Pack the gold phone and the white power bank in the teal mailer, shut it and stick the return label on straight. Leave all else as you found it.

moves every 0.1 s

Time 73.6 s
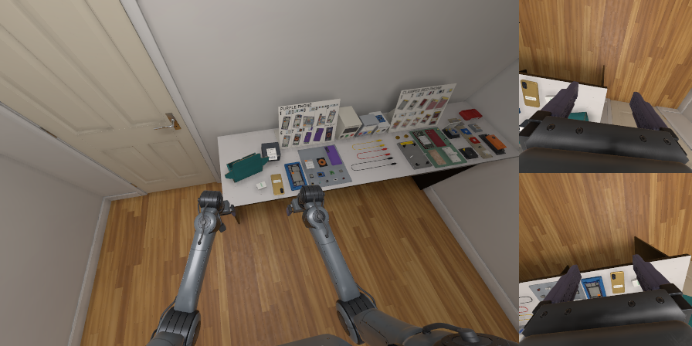C563 R547701303500600500402500482094e569652216 L458702299500600500402500482094e447650209 E490563

hold
R497499492503500501500 L504498492503500499500
R492497480506500503500 L511495480507500498500
R486496464510500505500 L518494466510500497500
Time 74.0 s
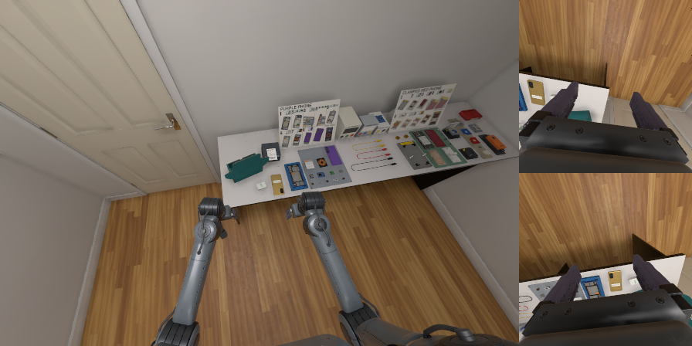C563 R545700298497600506402498482094e570652210 L461701293502600507402503482094e447651203 E490563

R481494455514500506500 L522491458514500496500
R482494458513500506500 L521490460514500496500
R487495469510500504500 L517493469511500497500
R492496485506500502500 L510495486506500498500
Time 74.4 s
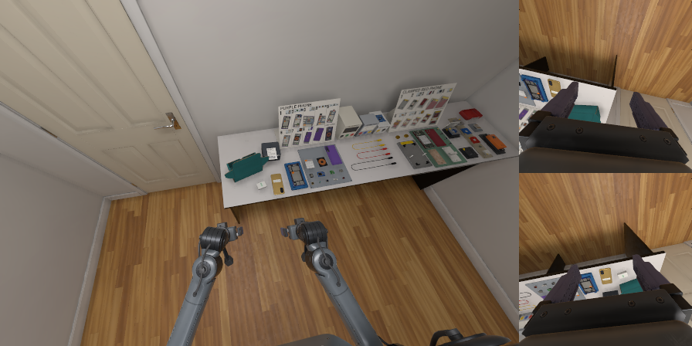C563 R538697283490597523402494481094e578646187 L469697279507597524402511484094e442651179 E490563

R498499494502500501500 L504498495502500499500
hold
R499500500
hold
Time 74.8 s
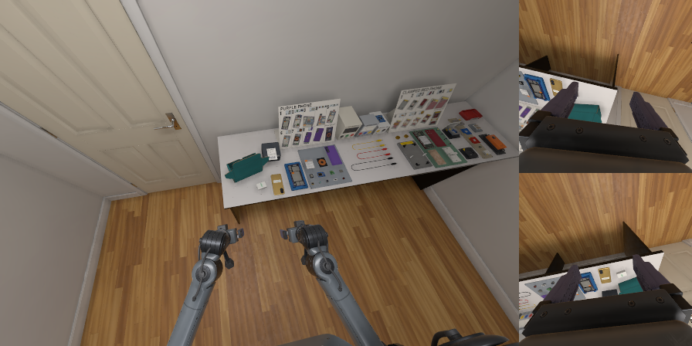C563 R537697281489596524402494481094e579645185 L470697278507596526402512484094e441650177 E490563

B501499501
B505496504
B510491509
B515486514
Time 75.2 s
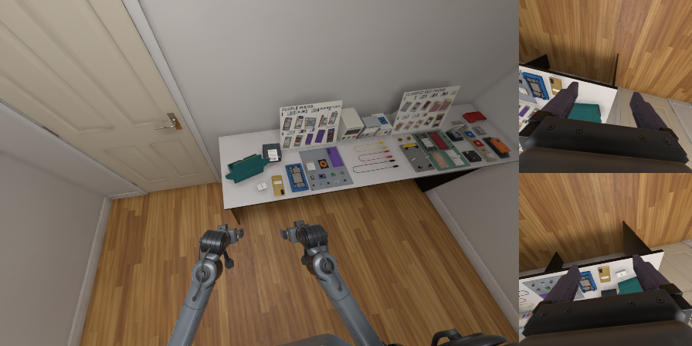C563 R537697281489596524402494481094e578645184 L469697278507596526402512484094e440650176 E490563

B520481519
B525478522
B529474526
B533471530
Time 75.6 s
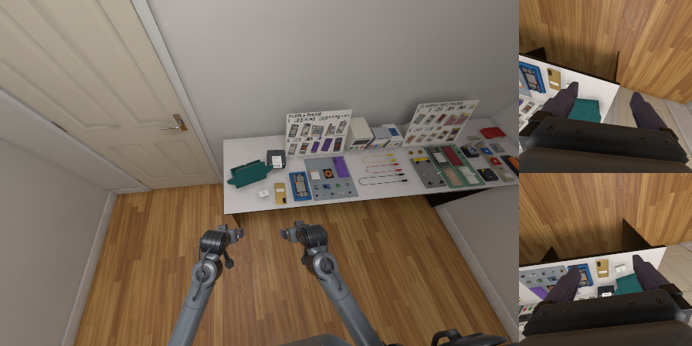C563 R537697281489596524402494481094e577645182 L469697278507596526402512484094e440650176 E490563

B537467534
B541464537
B544462540
B547460542
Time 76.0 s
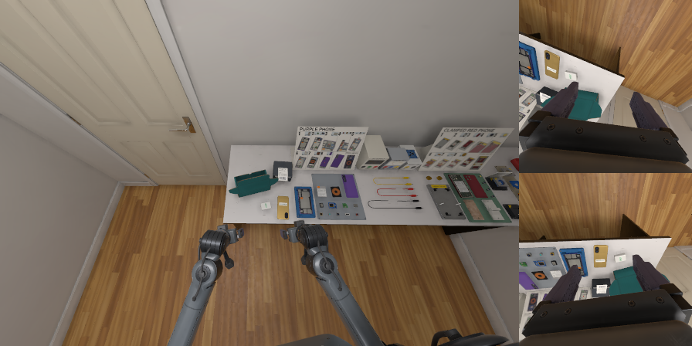C563 R538697281490596524402494481094e577645181 L470697278508596526402512484094e439650175 E490563

B550458544
B552456546
B553455547
B554454548
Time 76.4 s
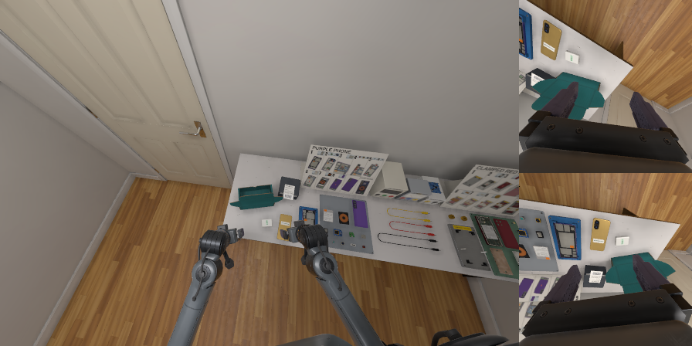C563 R538697281490596524402494481094e577645181 L470697278508596526402512484094e439650175 E490563

B554453548
B554453549
B554454549
B553455548
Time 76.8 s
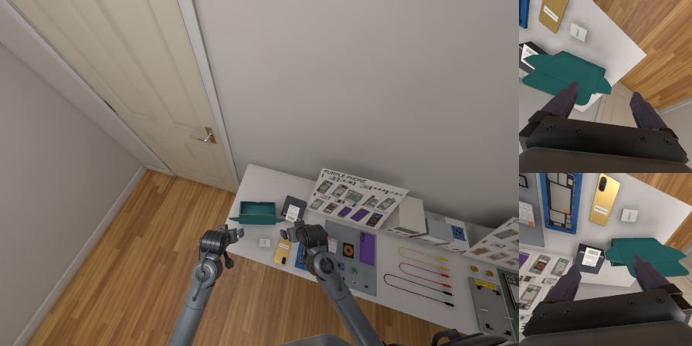C563 R537697281490596524402494481094e577645181 L470697278508596526402512484094e439650175 E490563

B552456546
B550457544
B548459542
B544462540
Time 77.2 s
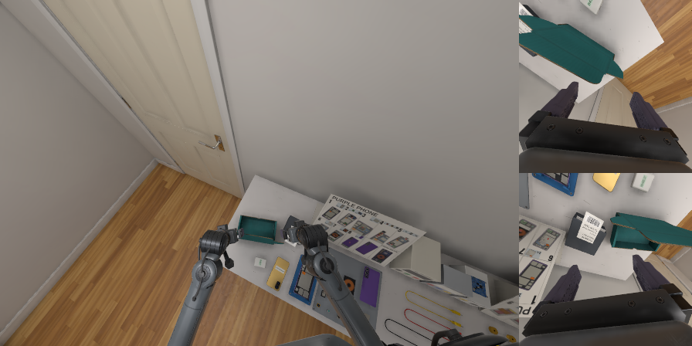C563 R538697281490596524402494481094e577645181 L470697278508596526402512484094e439650175 E490563

B541464537
B538467534
B534470531
B530474527
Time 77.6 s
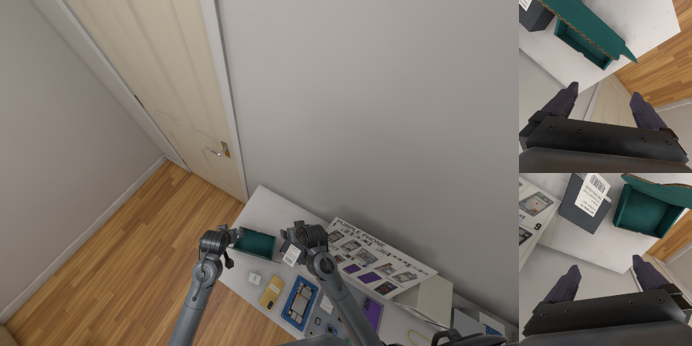C563 R537697281490596524402494481094e578646182 L470697278507596526402512484094e440650176 E490563

B525478523
B520482519
B515486514
B511490510
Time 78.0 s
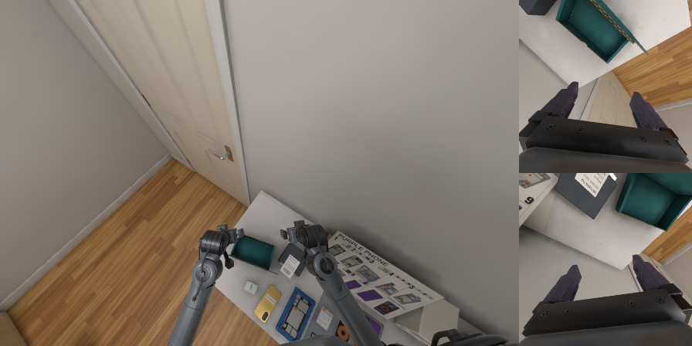C563 R537697281490596524402494481094e579645185 L470697278507596526402512484094e441650177 E490563

B506494505
hold
hold
hold
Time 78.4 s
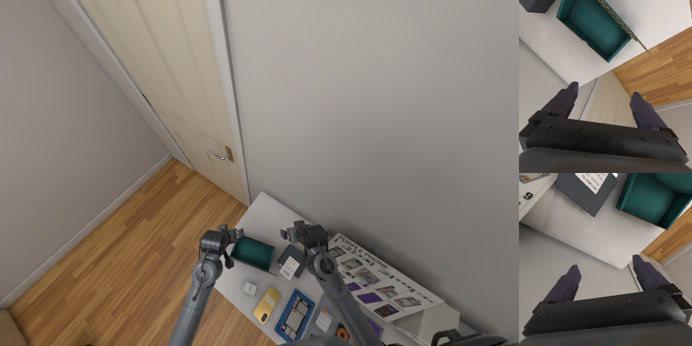C563 R537697281489596524402494481094e579645185 L469697278507596525402512484094e441650177 E490563

hold
hold
hold
E502504
E509516
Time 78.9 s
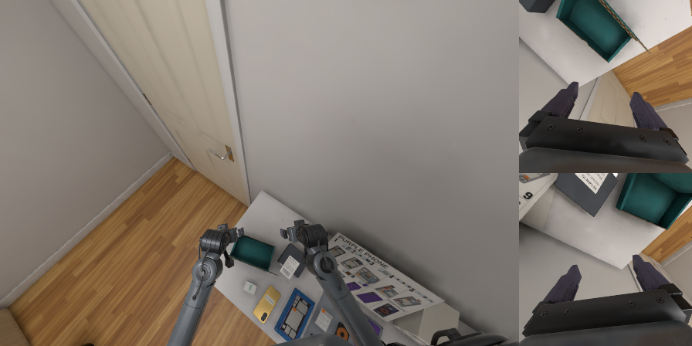C563 R538697281490596524402494482094e579645185 L470697278507596525402512484094e441650177 E490563

E515526
E514525
hold
hold
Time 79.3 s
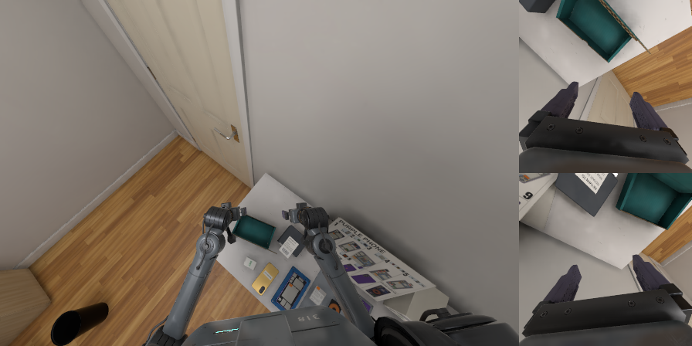C568 R540695281491596525401494487094e576644183 L472695281509596525401512489094e438649182 E493568

hold
hold
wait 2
R498500486499503500500 L489499495500504503460
R495500471498506501500 L476499490500509506460
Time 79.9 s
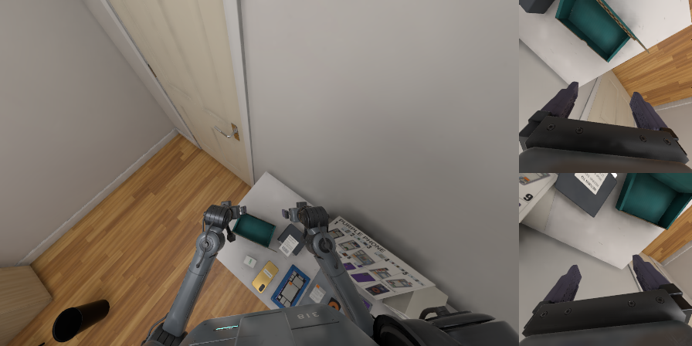C569 R540695279491597524401494489094e579643182 L470695281508597525401510492094e436648182 E493569

R492500455496510501500 L461499484499514510460
R489500445495512501500 L452498481499518512500
R490500446496512501500 L453497482499518512460
R491501450496511502500 L458498482499516511460
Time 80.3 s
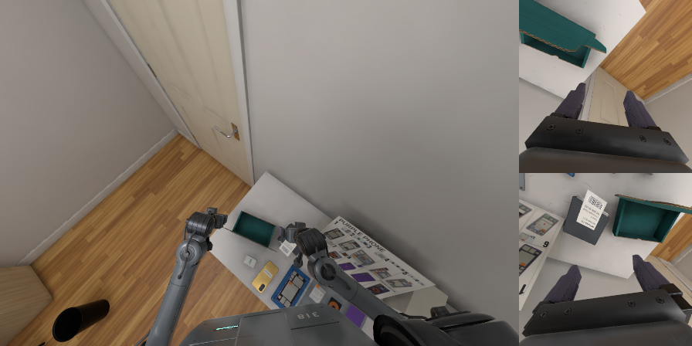C569 R536695257493598520400492506094e607636191 L452694273498597523401494516062e430645173 E493569

R489504454495511502500e542483555 L456497484499515512463
R483515450494513501500e525490560 L449497481499517513500
R481528453494514501500e501501548 L445496480499519513500
R476540458494514501500e477516515 L443497477499516511500
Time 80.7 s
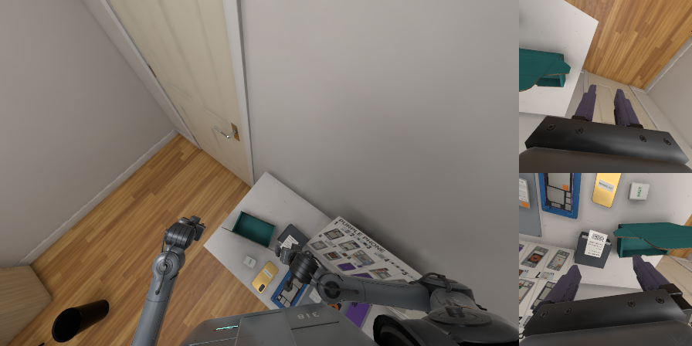C569 R530702237496599514404492526094e619631216 L430693265486596524412477541027e423640163 E493569

R472548463495514500500 L444496478499511508500
R472550466495514500500 L447496480500506505500
R474549469495514500500e459520457 L453497483e568509512
R474549468495514500500e457515456 L465498486e553510525
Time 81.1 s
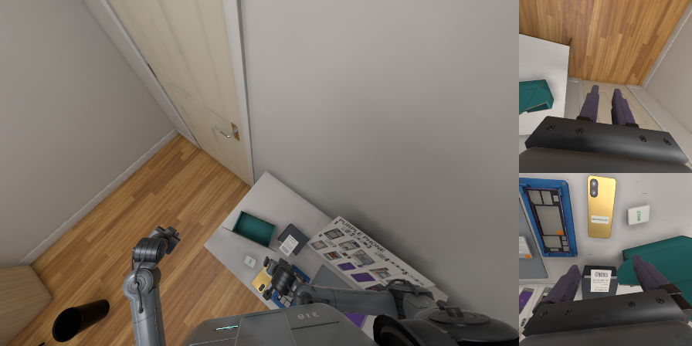C569 R519724221499600507412495547094e602642205 L407691256481595526419470551025e448640159 E493569

R473549470496514500500e457512464 L478499490e532508524
R476545472496513500500e458509471 L490499496e513504512
R479539475496512500500e462505477
R485527482497508500500
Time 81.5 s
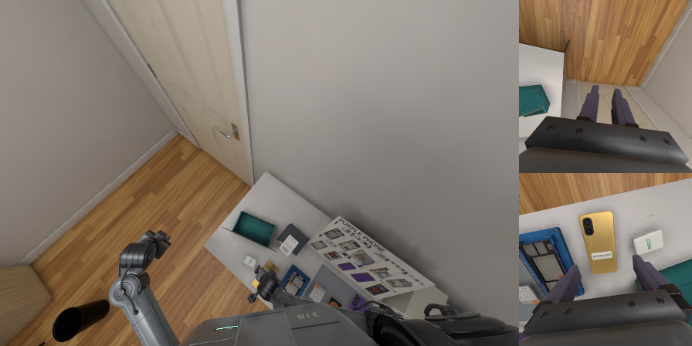C569 R508744209500600501423499564094e583646192 L402691254481595526419470551025e457642166 E493569

R491516490499504500500 L500500500499500500500
R497507497500502500500
R500502500
hold
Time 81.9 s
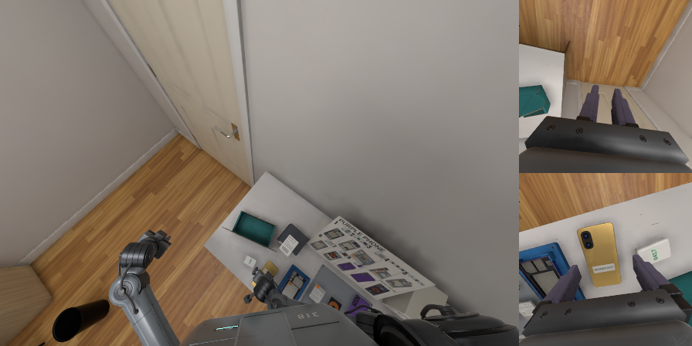C569 R506748206500600500426500567094e579646190 L402691254481595525419470551025e457642166 E493569

hold
hold
R505507500
R508515499500499500500
R506519499
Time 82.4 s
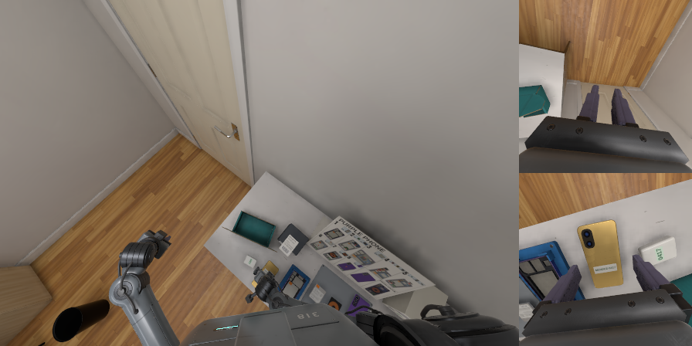C569 R508752206500600500425500566094e579646190 L402691254481595525419470551025e457642166 E493569

R502518500
R500516500
R500512499
R500507500
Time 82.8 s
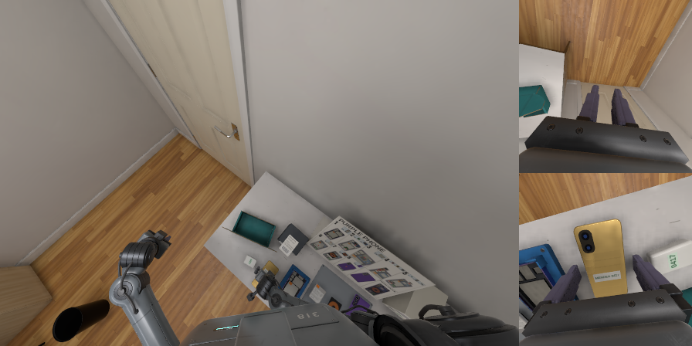C569 R508759206500600500425500566094e575646190 L402691254481595525419470551025e457642166 E493569

hold
hold
hold
R500500500499500500470
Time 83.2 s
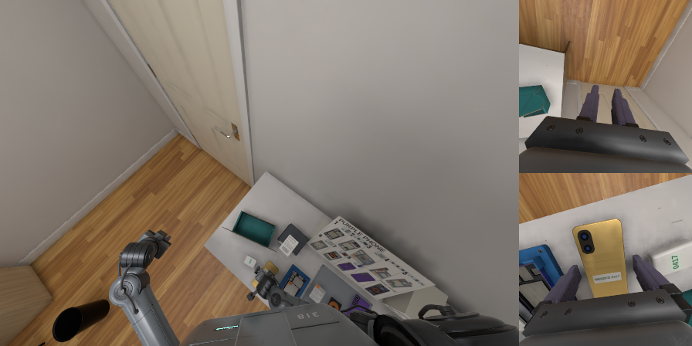C569 R508759206500600500425500566094e574647190 L402691254481595525419470551025e457642166 E493569

hold
hold
hold
hold
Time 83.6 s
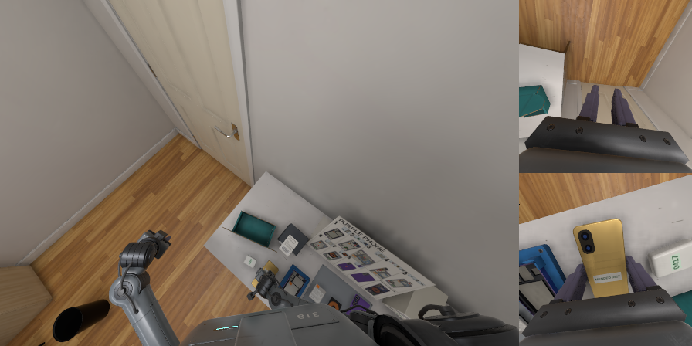C569 R508759206500600499425501566071e574647190 L402691254481595525419470551025e457642166 E493569

hold
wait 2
R500498500501500500490
R500494500
R501487500
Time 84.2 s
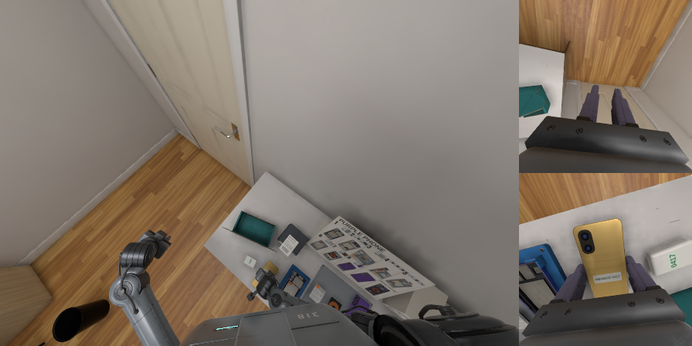C569 R508757206500600500425500566071e575646190 L402691254481595525419470551025e457642166 E493569

R503477501
R510468505500498500500e528496502
R521462511500496500500e539493505
R531460516500495500500e546489506
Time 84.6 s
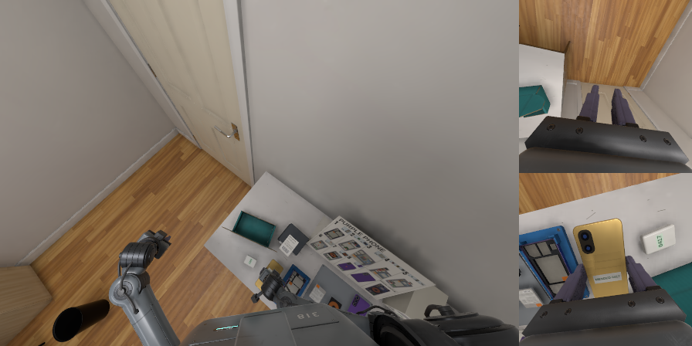C569 R514743209500600500423500563071e587644190 L402691254481595525419471551025e457643166 E493569

R536458518500494500500e547485506
R537457519500493500500e546481506
R538457520500493500500e544478503
R536458523500492500500e538477497
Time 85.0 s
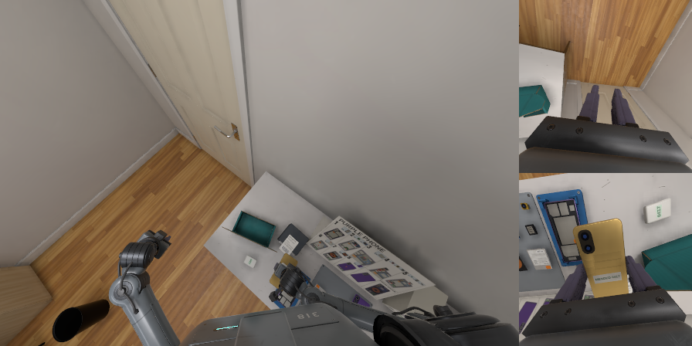C569 R530724217499600500416500555071e607636192 L402691254481595525419471551025e457642166 E493569

R533460528500489500500e527477486
R521469537500483500500
R506483546500476499500
R495494552500472499500
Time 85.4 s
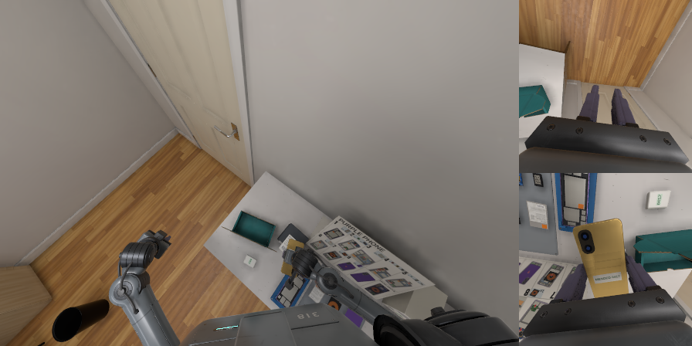C569 R537713235500600500404500528071e608631182 L402691254481595525419471551025e457642166 E493569

R491499554500471500500
R490500552500470500500
R488501551501470500500
R484504546501470500500
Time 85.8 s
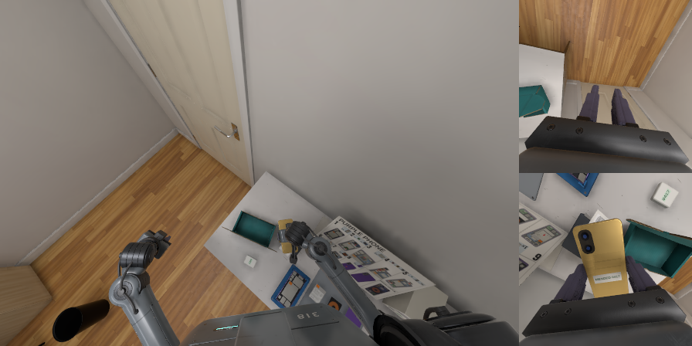C569 R533713257500600500402500482071e587642185 L402691254481595525419470551025e457642166 E493569

R477510535500471500500
R468517523500471500500
R461524512500470501500
R457528505500470501500
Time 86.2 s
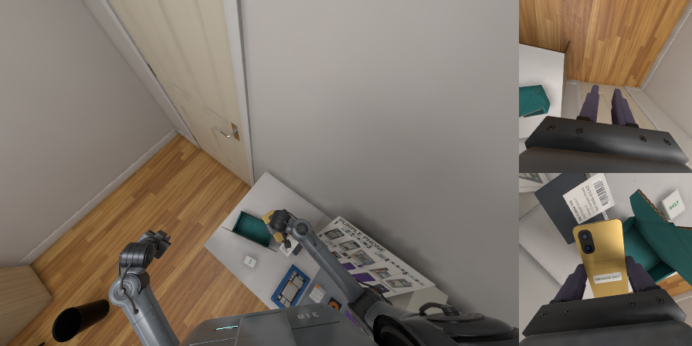C569 R518722266500600499420500441071e579648202 L402691254481595525419470551025e457642166 E493569

R456529501500471501500
R457528501500472500500
R459527501500473500500
R467522501500478501500
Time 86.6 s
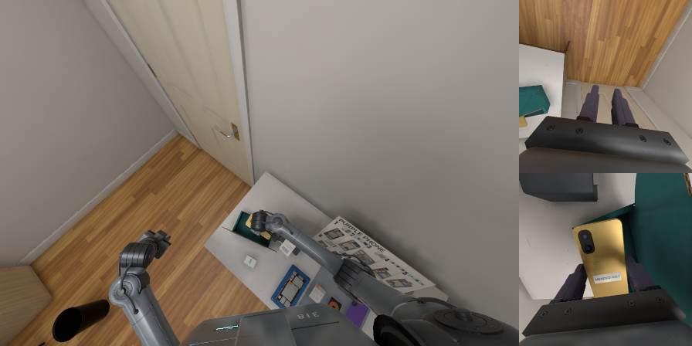C569 R500735267501600500451500413071e572650222 L401691254481595525419470551025e457642166 E493569

R478514501500485501500
R488507500500492501500
R495503500500497500500
hold
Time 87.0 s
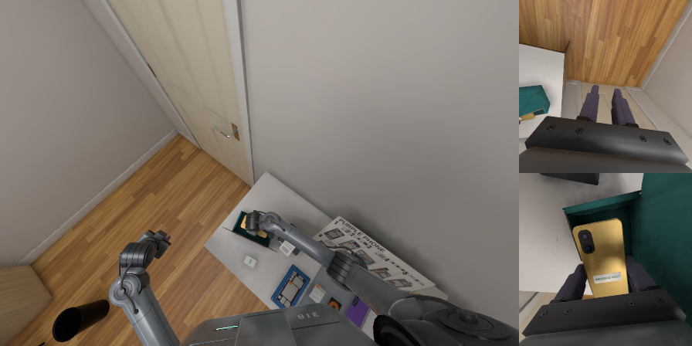C569 R495738267500600500461500408071e567649228 L402691254481595525419470551025e457642166 E493569

R500499500
hold
hold
R497510496
R495521492
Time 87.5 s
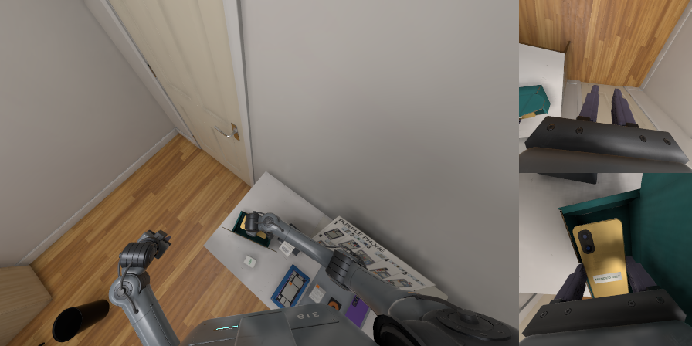C569 R494741266500600500460500408071e566649229 L402691254481595525419470551025e457642166 E493569

R496529493
R499532498
R500527501
R500519500
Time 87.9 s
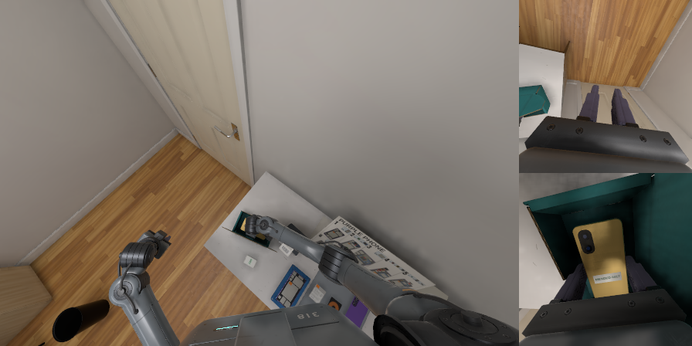C569 R494754265500600500460500408071e561648233 L402691254481595525419470551025e457642166 E493569

R500515500
R500513500500500500510
R499507500500500501506
hold
